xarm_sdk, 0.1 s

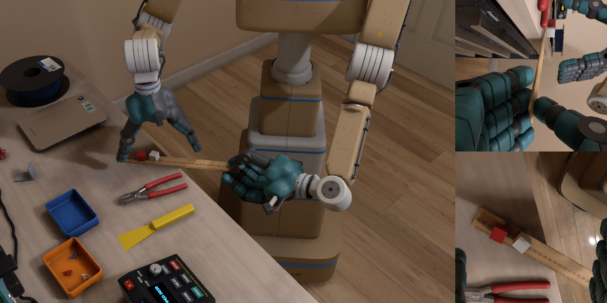R 346 -352 840, 1 0 -100, -48 88 0, 156, tips 0 -97 180, 43 93 184, 14 93 184, -14 93 184, -43 93 184. L 361 -140 785, -43 -88 -19, -8 -17 98, 0, tips 0 15 179, 43 -7 183, 14 -7 183, -14 -7 183, -43 -7 183. Camera 1143 -78 1613, -71 -8 -70, -10 100 -1
right.set_servo_cartesian([346.0, -351.6, 840.1, -179.9, 0.3, -151.2])
right.set_gripper_position(850)
right.move_thumb(0.0, -96.6, 180.1)
right.move_index(42.7, 93.1, 183.5)
right.move_middle(14.2, 93.1, 183.5)
right.move_ring(-14.2, 93.1, 183.5)
right.move_little(-42.7, 93.1, 183.5)
left.set_servo_cartesian([360.9, -140.1, 785.2, 101.0, 0.0, -26.0])
left.set_gripper_position(0)
left.move_thumb(0.0, 14.8, 179.4)
left.move_index(42.7, -7.2, 183.2)
left.move_middle(14.2, -7.2, 183.3)
left.move_ring(-14.2, -7.2, 183.3)
left.move_little(-42.7, -7.1, 183.2)

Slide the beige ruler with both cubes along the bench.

right.set_servo_cartesian([345.6, -348.5, 839.4, -180.0, 0.3, -160.7])
right.move_thumb(0.0, -96.5, 180.3)
right.move_index(42.7, 93.8, 183.2)
right.move_middle(14.2, 93.8, 183.2)
right.move_ring(-14.2, 93.8, 183.2)
right.move_little(-42.7, 93.8, 183.2)
left.set_servo_cartesian([360.9, -140.1, 785.3, 100.9, -0.1, -26.0])
left.move_thumb(0.0, -3.3, 171.3)
left.move_index(42.7, 1.2, 179.6)
left.move_middle(14.2, 2.7, 178.4)
left.move_ring(-14.2, 2.7, 178.4)
left.move_little(-42.7, 1.2, 179.6)
